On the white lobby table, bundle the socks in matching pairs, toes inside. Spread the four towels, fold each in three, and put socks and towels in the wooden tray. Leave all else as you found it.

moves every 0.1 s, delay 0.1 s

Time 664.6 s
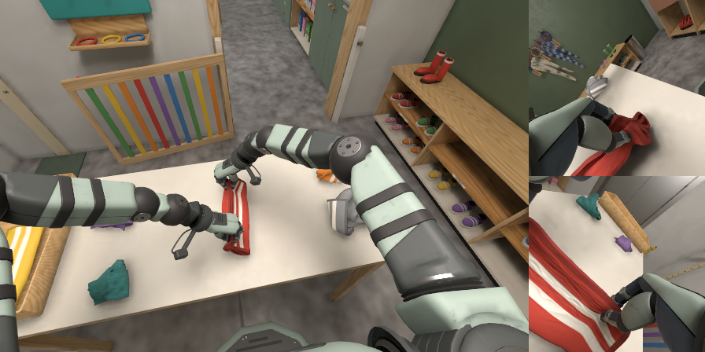C553 R471656359500600500400500500004t513524605i518541605m505541606r489539602e541575316 L477656315508600501401508485004t513471605i519454606m503455606r489459603e406559285 E490552

R503480497 L502480496
R502488498 L501489497
hold
hold
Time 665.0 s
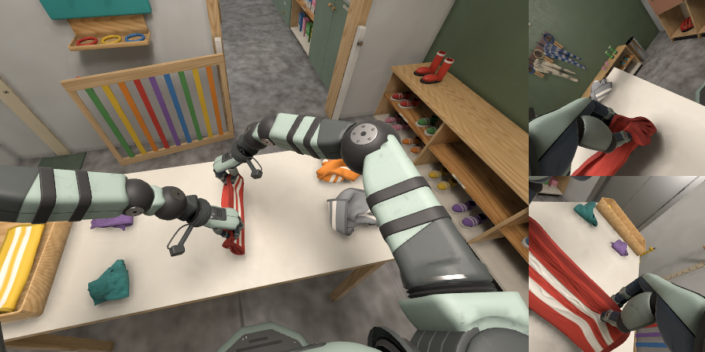C552 R472649359500600500400500500004t513524605i518541605m505541606r489539602e543571316 L478650314508600501401508485004t514471605i519454606m504455606r489459603e406556284 E490552

hold
hold
hold
hold
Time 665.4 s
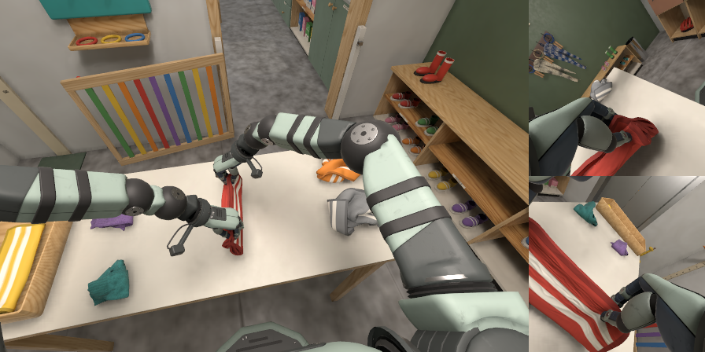C553 R472649359500600500400500500004t513524605i518541605m505541606r489539602e543571316 L478650314508600501401508485004t514471605i519454606m504455606r489459603e406556284 E490552

hold
hold
hold
hold
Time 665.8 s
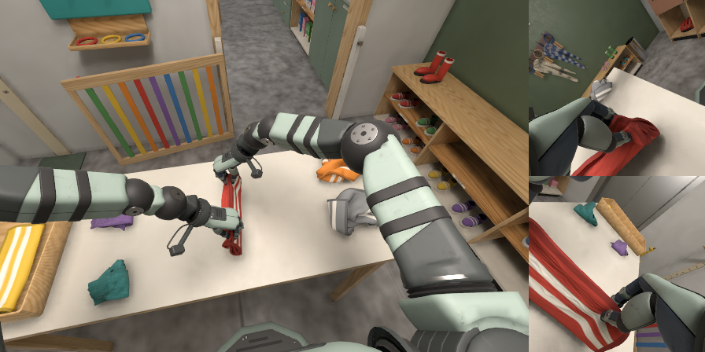C553 R472649359500600500400500500004t513524605i518541605m505541606r489539602e543571316 L478650314508600501401508485004t514471605i519454606m504455606r489459603e406556284 E490552

hold
hold
hold
hold
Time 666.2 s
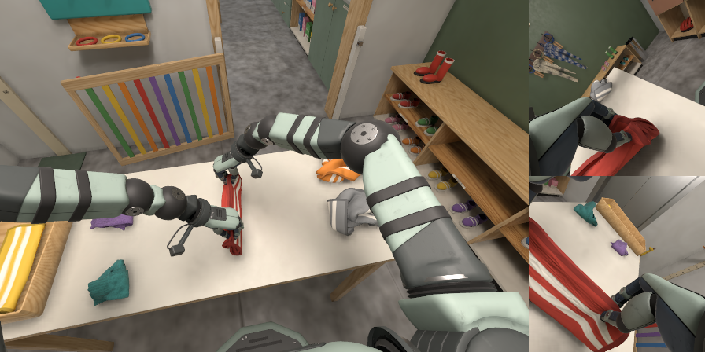C553 R472649359500600500400500500004t513524605i518541605m505541606r489539602e543571316 L478650314508600501401508485004t514471605i519454606m504455606r489459603e406556284 E490552

hold
hold
R500490495 L501490495
R500481492501499500500 L502481491500499500500
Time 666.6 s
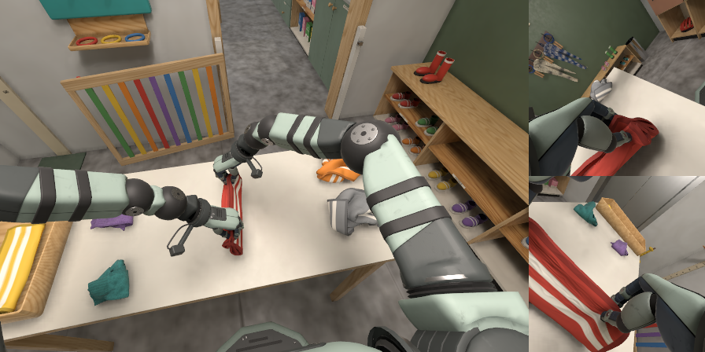C553 R472649358500600500400500500004t513524605i518541605m505541606r489539602e544570316 L478650314508600501401508485004t514471605i519454606m504455606r489459603e405555283 E490552

R500476490501498500500 L502477489500498500500
R500476489 L502477489500498500500
R500476490500499500500 L502477489500498500500
R500478490500498500500 L502478490
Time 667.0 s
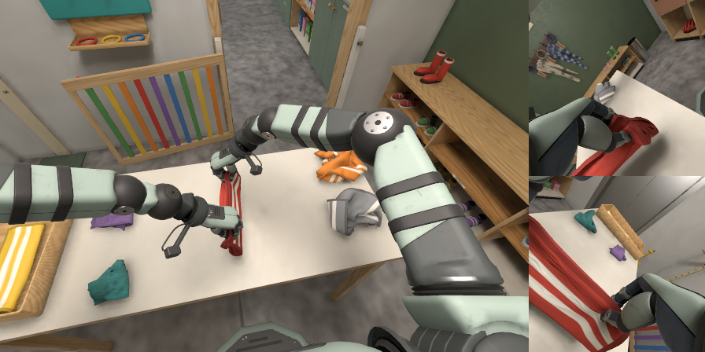C552 R471641355500600501400500499004t513524605i518541605m505541606r489539602e546565316 L478642311508600501402508483004t514471605i519454606m504455606r489459603e404549280 E490552

R500477490 L502478490500499500500e494489489
R500478491500498500500 L502479491500499500500
R500486494 L501487493
L501495496
